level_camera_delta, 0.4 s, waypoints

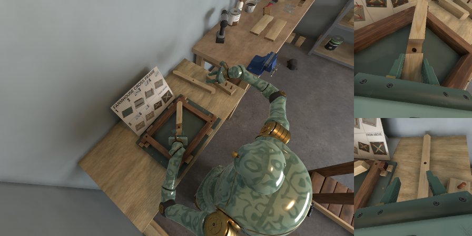R 188 911 776, -78 57 26, 31 -1 95, 60. L -39 975 385, 2 61 79, 100 0 -2, 38. Base. Camera 1912, -5 89 45, 100 5 0

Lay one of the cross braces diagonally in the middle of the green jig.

R500500500 L501507499500500500490 B500500500
